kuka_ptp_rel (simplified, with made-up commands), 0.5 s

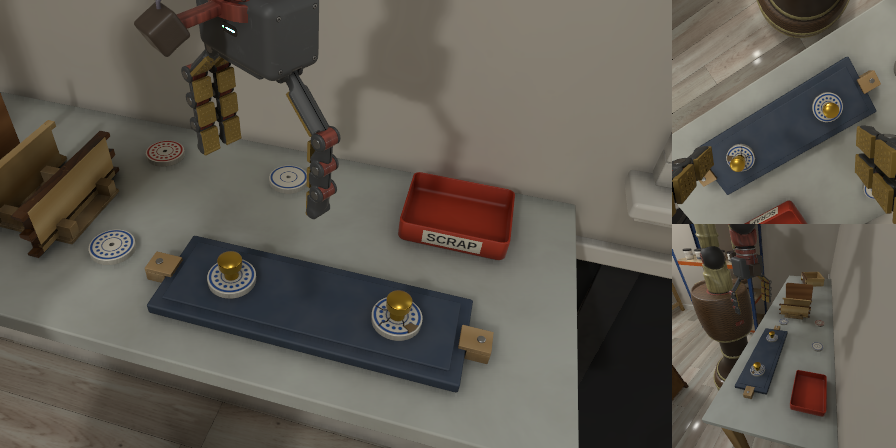R joints 10 7 18 101 0 54 -14, 544 -89 239, 0 0 -100, -7 100 0, 127. Torso joints 249. Camera 296 -459 585, 50 54 -68, 76 -65 3

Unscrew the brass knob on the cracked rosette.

PTP_REL {A1 3.35, A2 10.46, A3 -0.24, A4 -9.62, A5 -0.22, A6 -0.61, A7 -20.82}
GRIP(110.0)
